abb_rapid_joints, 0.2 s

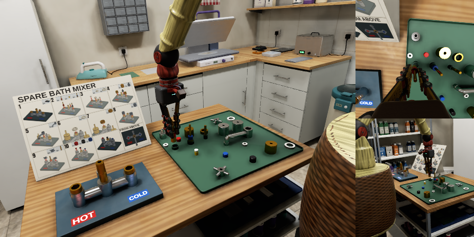R joints -15 39 24 83 0 34 15, 640 170 85, 0 0 -100, 1 -100 0, 18. Torso joints 371. Base. Camera -20 533 486, 78 -46 -42, -54 -84 -7
MoveAbsJ [-15.4,38.6,23.7,83.2,0.4,33.9,14.7], vmax, fine, tool0;
g_MoveTo 18.0;
Set_torso [371.0];
Set_base [0.0,0.0,0.0];

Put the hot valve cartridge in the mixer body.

MoveAbsJ [-19.0,36.7,23.0,83.9,0.2,36.0,18.8], vmax, fine, tool0;
g_MoveTo 7.7;
Set_base [0.1,0.1,0.0];
